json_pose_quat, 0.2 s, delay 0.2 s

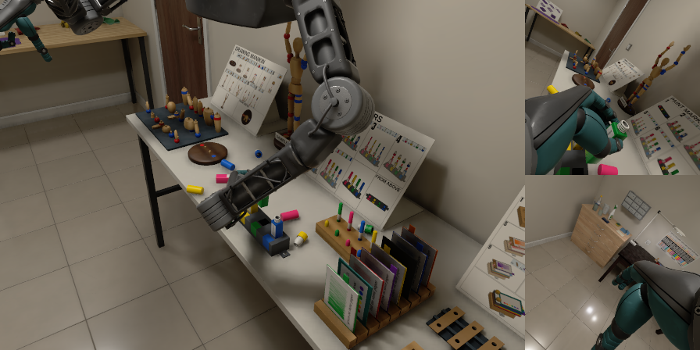R 511 -141 1303, 0 0 -100, 100 0 0, 96, tips 15 -12 123, 23 106 124, 6 106 125, -10 40 66. L 108 223 976, -92 17 -36, 18 98 -1, 18, tips 15 -31 124, 24 -64 125, 6 -64 125, -10 -43 56. Base. Camera 727 874 1585, -58 -61 -54, -73 68 1
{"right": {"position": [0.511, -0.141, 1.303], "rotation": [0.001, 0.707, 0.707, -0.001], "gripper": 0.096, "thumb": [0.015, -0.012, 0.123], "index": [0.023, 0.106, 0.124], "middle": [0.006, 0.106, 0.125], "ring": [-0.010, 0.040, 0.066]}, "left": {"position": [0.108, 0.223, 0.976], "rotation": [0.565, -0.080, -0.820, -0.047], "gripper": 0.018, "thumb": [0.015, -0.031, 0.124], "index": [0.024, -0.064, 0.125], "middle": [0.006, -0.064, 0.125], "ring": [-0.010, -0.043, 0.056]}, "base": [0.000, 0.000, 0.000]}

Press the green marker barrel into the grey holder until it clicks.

{"right": {"position": [0.511, -0.141, 1.302], "rotation": [0.000, 0.707, 0.707, 0.000], "middle": [0.005, 0.106, 0.125]}, "left": {"position": [0.112, 0.225, 0.924], "rotation": [0.597, -0.075, -0.796, -0.056], "gripper": 0.004, "thumb": [0.018, -0.057, 0.114], "index": [0.022, -0.050, 0.120], "middle": [0.006, -0.052, 0.119], "ring": [-0.010, -0.042, 0.057]}}
